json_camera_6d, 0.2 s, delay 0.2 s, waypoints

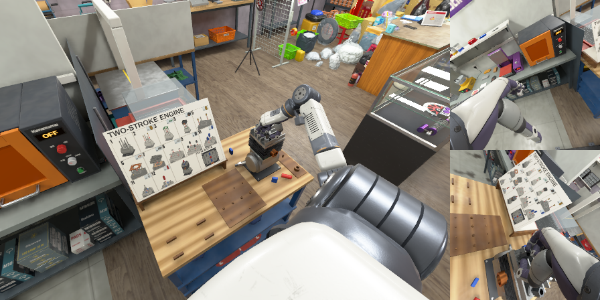R 173 -51 834, 1 68 73, -98 -15 15, 10, tips 17 30 106, 17 65 108, 6 44 74, -10 41 66, -21 39 60. L -575 320 113, 12 58 80, 70 52 -49, 96, tips 15 12 123, 21 -106 124, 4 -106 125, -13 -107 122, -28 -104 102. Base. Head -44 47. Camera 816, 0 -68 -73
{"right": {"position": [0.173, -0.051, 0.834], "rotation": [-0.212, 0.716, -0.665, -0.977, -0.149, 0.150], "gripper": 0.010, "thumb": [0.017, 0.030, 0.106], "index": [0.017, 0.065, 0.108], "middle": [0.006, 0.044, 0.074], "ring": [-0.010, 0.041, 0.066], "little": [-0.021, 0.039, 0.060]}, "left": {"position": [-0.575, 0.320, 0.113], "rotation": [0.703, -0.622, 0.344, 0.700, 0.522, -0.487], "gripper": 0.096, "thumb": [0.015, 0.012, 0.123], "index": [0.021, -0.106, 0.124], "middle": [0.004, -0.106, 0.125], "ring": [-0.013, -0.107, 0.122], "little": [-0.028, -0.104, 0.102]}, "base": [0.000, 0.000, 0.000], "head": [-0.770, 0.819]}

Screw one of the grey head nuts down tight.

{"right": {"position": [0.171, -0.051, 0.834], "rotation": [0.404, 0.671, -0.623, -0.915, 0.297, -0.273], "gripper": 0.010, "thumb": [0.018, 0.029, 0.106], "index": [0.017, 0.065, 0.108], "middle": [0.006, 0.044, 0.073], "ring": [-0.010, 0.041, 0.066], "little": [-0.021, 0.039, 0.060]}, "left": {"position": [-0.575, 0.321, 0.114], "rotation": [0.705, -0.619, 0.346, 0.698, 0.523, -0.488], "gripper": 0.096, "thumb": [0.015, 0.012, 0.123], "index": [0.021, -0.106, 0.124], "middle": [0.004, -0.106, 0.125], "ring": [-0.013, -0.107, 0.122], "little": [-0.028, -0.104, 0.102]}, "base": [0.000, 0.000, 0.000], "head": [-0.762, 0.820]}
